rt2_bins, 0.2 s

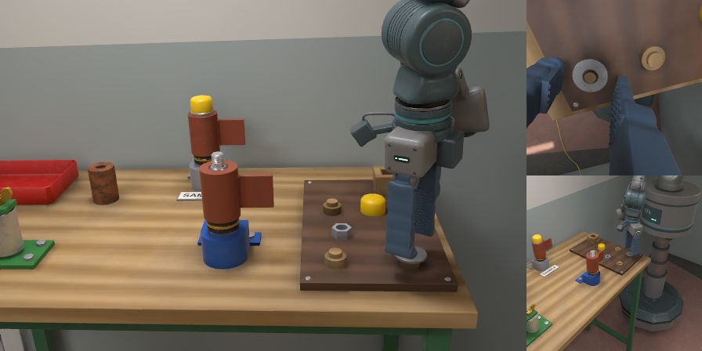R 476 148 42, -2 -10 -99, -26 -96 10, 51. Camera 424 831 399, 33 -86 -39, -94 -34 -5

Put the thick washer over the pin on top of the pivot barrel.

0 129 130 119 128 128 128 109
